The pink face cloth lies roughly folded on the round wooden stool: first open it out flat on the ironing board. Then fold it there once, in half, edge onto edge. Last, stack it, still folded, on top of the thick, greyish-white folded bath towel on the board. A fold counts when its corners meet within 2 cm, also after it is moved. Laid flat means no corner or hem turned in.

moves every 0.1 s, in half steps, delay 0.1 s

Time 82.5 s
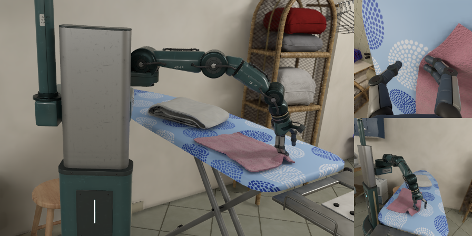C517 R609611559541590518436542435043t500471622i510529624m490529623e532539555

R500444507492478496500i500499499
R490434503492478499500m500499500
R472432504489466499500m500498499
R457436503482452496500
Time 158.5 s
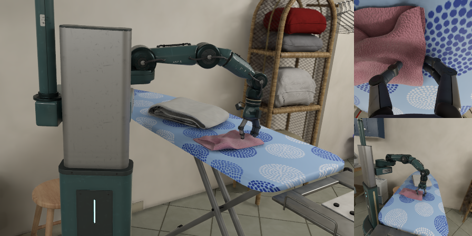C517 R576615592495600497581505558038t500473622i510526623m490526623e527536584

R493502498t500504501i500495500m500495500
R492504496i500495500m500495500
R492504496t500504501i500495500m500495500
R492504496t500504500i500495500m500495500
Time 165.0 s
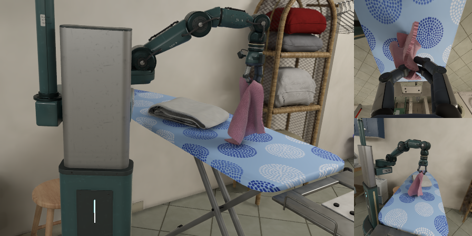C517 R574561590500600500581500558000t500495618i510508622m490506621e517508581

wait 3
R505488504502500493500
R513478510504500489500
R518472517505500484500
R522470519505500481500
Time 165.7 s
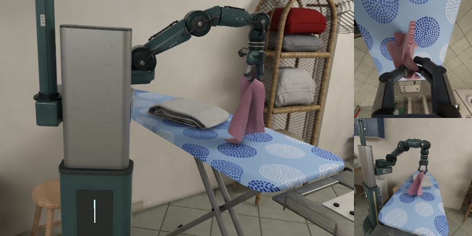C517 R576559591504600502581495558000t500495618i510508622m490506621e516508581

R522468519505500481500
R522468519505500481500
R521472517507500482500
R517478512505500486500
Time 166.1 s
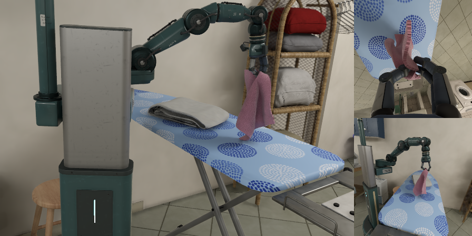C517 R582552596520598506579480558000t500495618i510508622m490506621e514506582

R506486505501500492500
R500494500500500497500
R497498500
hold
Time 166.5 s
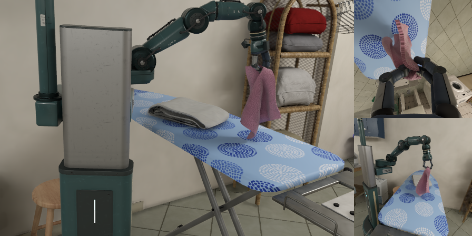C517 R584549597525597508578475557000t500495618i510508622m490506621e514506582

hold
hold
hold
hold
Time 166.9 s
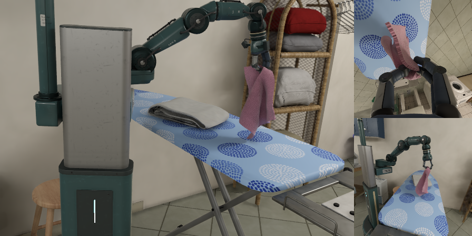C517 R584550597525597508578475557000t500495618i510508622m490506621e514506582

hold
hold
hold
hold
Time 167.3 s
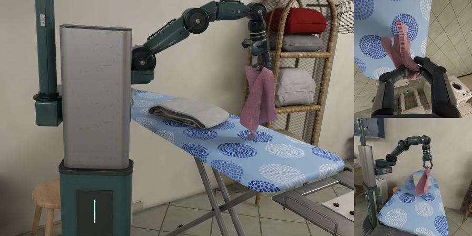C517 R584550597525597508578475557000t500495618i510508622m490506621e514506582

hold
hold
hold
hold
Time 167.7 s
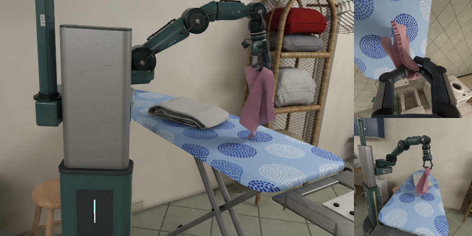C517 R584550597525597508578475557000t500495618i510508622m490506621e514506582

hold
hold
hold
hold
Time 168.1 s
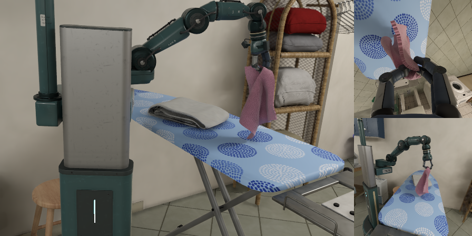C517 R584550597525597508578475557000t500495618i510508622m490506621e514506582

hold
hold
hold
hold
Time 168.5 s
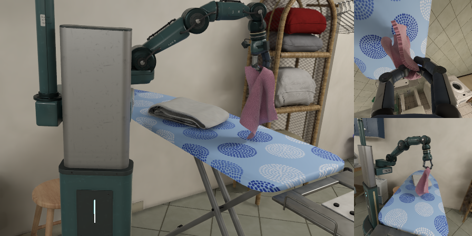C517 R584550597525597508578475557000t500495618i510508622m490506621e514506582

hold
hold
hold
hold
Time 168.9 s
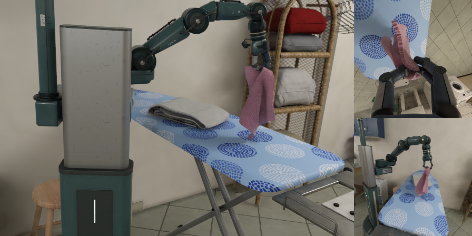C517 R584550597525597508578475557000t500495618i510508622m490506621e514506582

hold
hold
hold
hold
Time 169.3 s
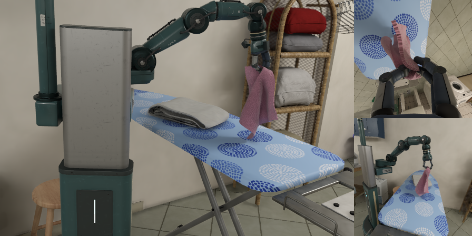C517 R584550597525597508578475557000t500495618i510508622m490506621e514506582

hold
hold
hold
hold
hold
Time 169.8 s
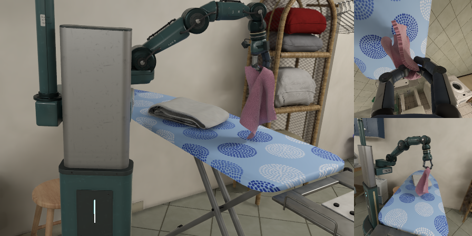C517 R584550597525597508578475557000t500495618i510508622m490506621e514506582

hold
R509506508506500495500
R522514519513498490500
R531520527517498487500
R536522533521498484500
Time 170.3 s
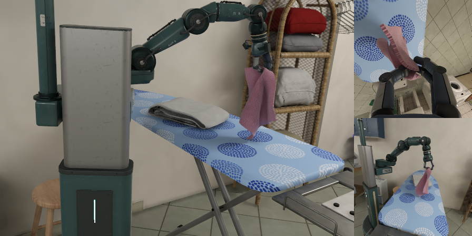C517 R587551600528595512577470557000t500495618i510508622m490506621e515507582

R537526535521498484500
R533532530518498484500
R521540517513500487500
R504546505508500494500
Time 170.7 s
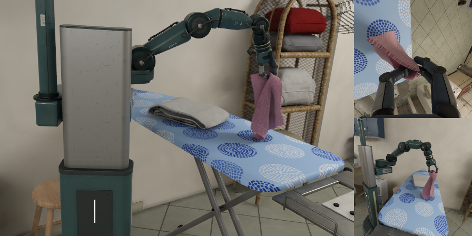C517 R596559607539588527571452552000t500495618i510508622m490506621e516510583

R490548497
R481546489
R466540478e477490503
R452532471
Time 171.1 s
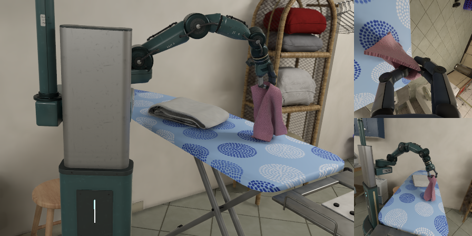C517 R595568607540587529571450550000t500495618i510508622m490506621e515510583

R444526467
R443524463500500500500
R442524461
R443524463
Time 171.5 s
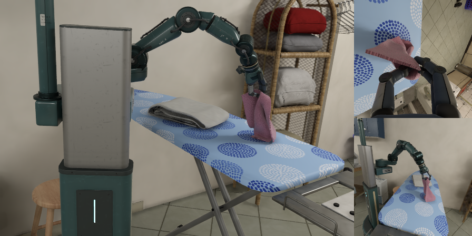C517 R582576599541586529570449550000t500495618i510508622m490506621e505503582

R445528464498500501500
R446534466496500505500
R448538469493500508500
R451542472493500510500
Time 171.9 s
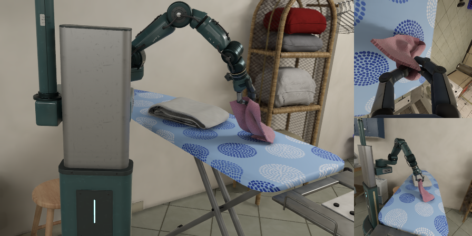C517 R570583591539588528571452551000t500495618i510508622m490506621e500501580

R452542471493500510500
R452542471493500510500
R452542471493500510500
R451544469493500510500
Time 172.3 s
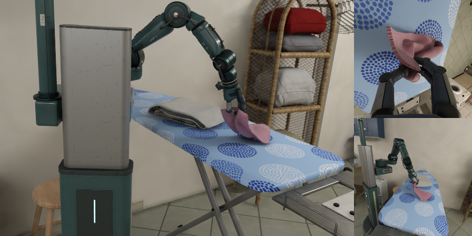C517 R560593585532592523575460553000t500495618i510508622m490506621e499502578

R451542469493500510500
R452540471491500512500
R454536473491500512500
R456530473490500513500
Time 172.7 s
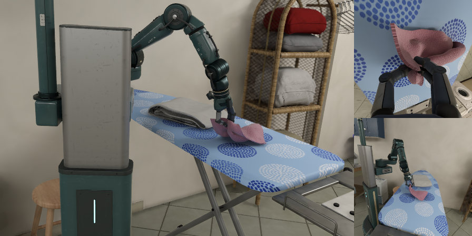C517 R550602578525595518578469555000t500495618i510508622m490506621e500504575

R456526473490500513500
R458526472490500513500
R462522477491500512500
R471518482493500510500
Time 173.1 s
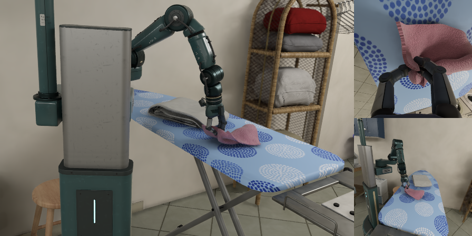C517 R540608572515598511580481557000t500495618i510508622m490506621e501505573

R483510491495500506500
R492502496
hold
hold
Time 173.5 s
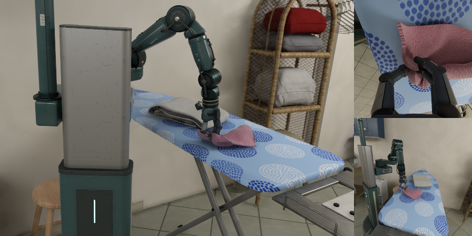C517 R537610570512599508580486558000t500495618i510508622m490506621e502505573

Ri500478488m500482490
Rt500510494i500489494m500493496
Rt500486503i500512501m500514502
Rt500469504i500528501m500529502
Rt500465504i500531501m500532502
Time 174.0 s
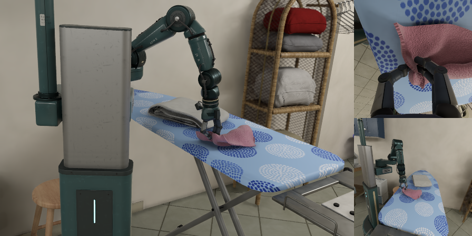C517 R537610570512599508581486558008t500490619i510512622m490512622e502505573

Rt500477501i500521500m500522500
Rt500491500m500510500
Ri500503500
hold
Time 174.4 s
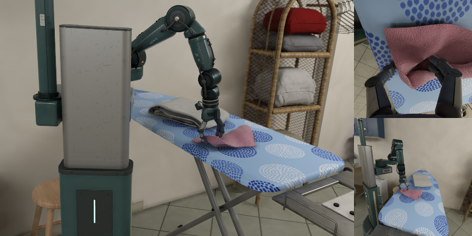C517 R537610570512599508581486558062t500461622i510538623m490538623e502505573

R496500498
R492500496
R487498493498500501500
R484498489498500504500
R479500486496500505500
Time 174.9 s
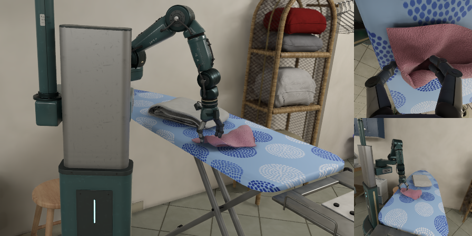C517 R536610569511599508581487558062t500461622i510538623m490538623e501504572

R474498482495500506500
R471490482495500506500
R476478486495500506500
R485460491496500505500
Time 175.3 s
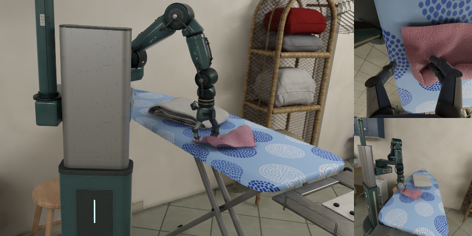C517 R530609565506600504581492558062t500461622i510538623m490538623e499501571

R496444501
R509438521500500503500
R522436541
R535434559501500504500
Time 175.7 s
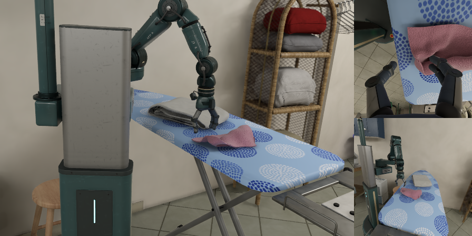C517 R531597568504600503581495558062t500461622i510538623m490538623e493495576

R543430573
R548426579501500504500
R547426580501500504500
R542434571501500504500
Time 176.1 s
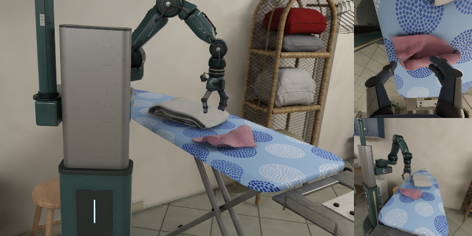C517 R541581584501600503581498558062t500461622i510538623m490538623e492494584

R536442560
R527456545502500503500
R515472529
R507486512
